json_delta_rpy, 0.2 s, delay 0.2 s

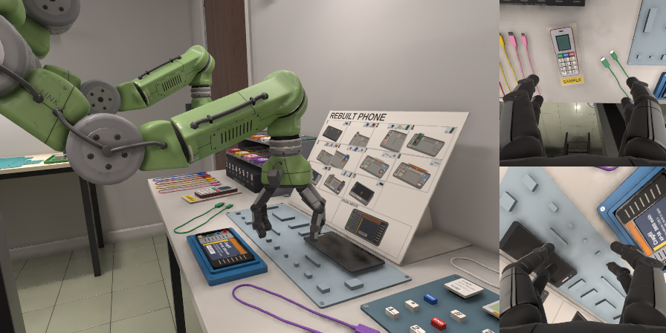R 483 -160 56, 2 -1 -100, -75 66 -2, 84, tips 18 -50 147, 18 50 147, -18 50 147, -18 -49 147. L 432 289 173, 0 0 -100, 0 -100 0, 126, tips 18 74 147, 18 -74 147, -18 -74 147, -18 74 147. Base. Camera 207 -693 303, 34 92 -19, 93 -36 -5

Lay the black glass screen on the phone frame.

{"right": {"position": {"x": 21.6, "y": -10.2, "z": -2.5}, "rotation": {"roll": 0.6, "pitch": 0.2, "yaw": 7.6}, "grip": 0.67}}
